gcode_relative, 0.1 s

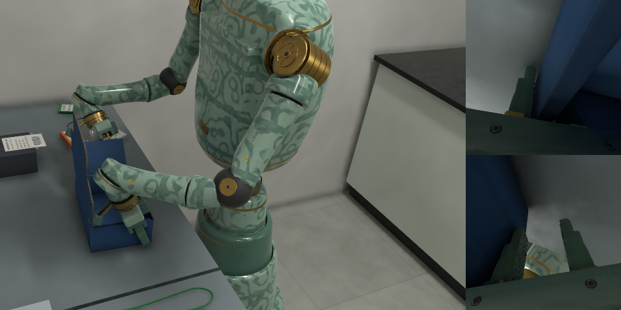R 339 -176 56, -25 62 -74, -6 -77 -63, 37. L 357 134 21, -36 7 -93, -6 -100 -5, 19. Base. Camera 731 1133 945, -44 -73 -52, -88 45 12

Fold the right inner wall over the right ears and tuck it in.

T1 G91 G1 X1.2 Y7.5 Z11.0 A-1.8 B0.2 C-0.1 S54.3
M100 (base) 0.0 0.2 0.0
